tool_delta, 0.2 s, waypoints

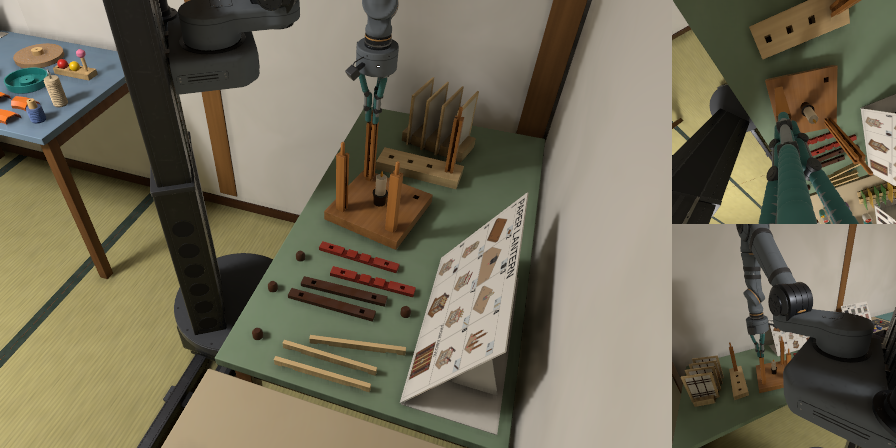R 100 755 1207, 0 100 0, 100 0 -1, 8. Base. Camera 999, 0 69 73, 100 0 0

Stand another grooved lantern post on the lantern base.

R500500505500500500492 B500500500
